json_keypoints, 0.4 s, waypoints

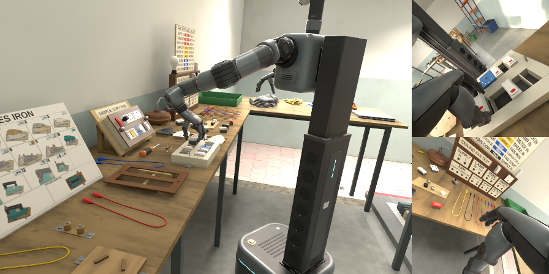R 540 -302 231, -2 0 -100, 94 34 -2, 96, tips 17 -13 122, 29 106 123, 6 107 125, -18 107 121. L 288 461 72, 1 -6 -100, 79 62 -3, 40, tips 16 -16 124, 26 -72 125, 6 -72 125, -14 -43 56. Base. Camera -713 1158 463, 76 -58 -30, -60 -80 6
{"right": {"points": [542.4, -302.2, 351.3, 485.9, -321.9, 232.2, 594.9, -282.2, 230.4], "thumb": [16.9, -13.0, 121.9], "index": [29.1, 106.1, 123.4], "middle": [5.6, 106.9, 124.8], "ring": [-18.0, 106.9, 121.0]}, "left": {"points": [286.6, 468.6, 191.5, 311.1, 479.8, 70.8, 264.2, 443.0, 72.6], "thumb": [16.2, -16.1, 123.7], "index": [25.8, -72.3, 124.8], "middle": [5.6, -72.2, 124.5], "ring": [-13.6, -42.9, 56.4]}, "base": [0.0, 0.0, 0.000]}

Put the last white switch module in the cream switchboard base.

{"right": {"points": [542.5, -302.4, 351.2, 486.0, -322.0, 232.1, 594.9, -282.3, 230.3], "thumb": [16.8, -12.7, 121.9], "index": [29.0, 106.2, 123.8], "middle": [5.6, 106.4, 124.7], "ring": [-18.0, 106.8, 121.1]}, "left": {"points": [286.7, 468.3, 183.7, 305.4, 474.8, 63.2, 270.2, 447.3, 64.6], "thumb": [17.9, -35.9, 120.6], "index": [25.8, -64.0, 123.3], "middle": [5.6, -63.2, 122.1], "ring": [-13.5, -43.0, 56.5]}}
